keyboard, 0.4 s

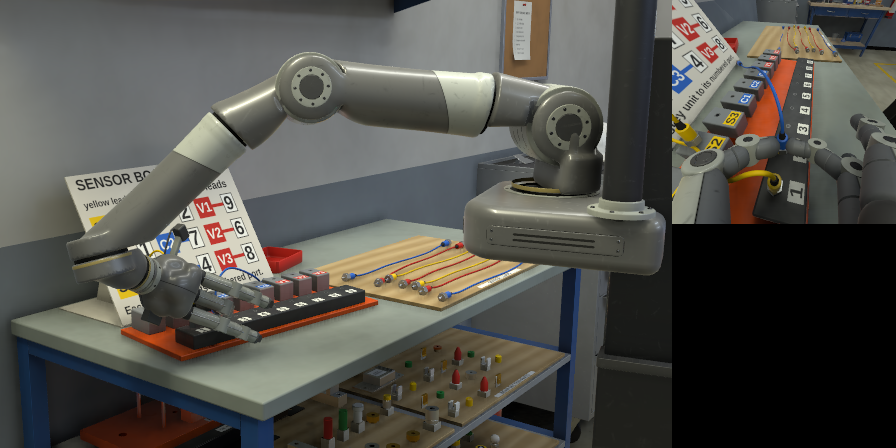R -206 444 1446, 51 50 70, 81 0 -59, 6, tips 0 -17 158, 30 95 176, 0 12 161, -30 95 176. Base. Camera 506, 0 20 98, 100 -1 0

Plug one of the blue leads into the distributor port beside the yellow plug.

> d1 f7 x6
